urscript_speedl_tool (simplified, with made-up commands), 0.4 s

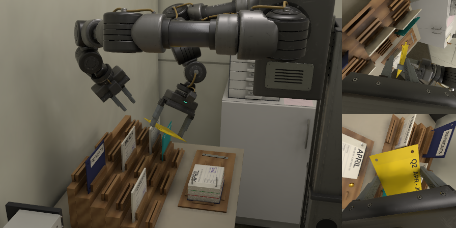R -12 602 1328, -44 85 -28, -79 -51 -33, 104. L -143 514 1334, 49 81 32, 74 -58 34, 28. Base. Camera 830, 0 38 92, 100 0 0

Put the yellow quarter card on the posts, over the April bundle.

right: speedl(in_tool([0.049, -0.111, 0.033, 0.35, -0.17, 0.42]), a=5)
right: rq_move(37)
left: speedl(in_tool([0.021, 0.001, 0.054, 0.43, -0.21, 0.50]), a=5)
left: rq_move(191)
set_base([0.000, 0.000, 0.000])
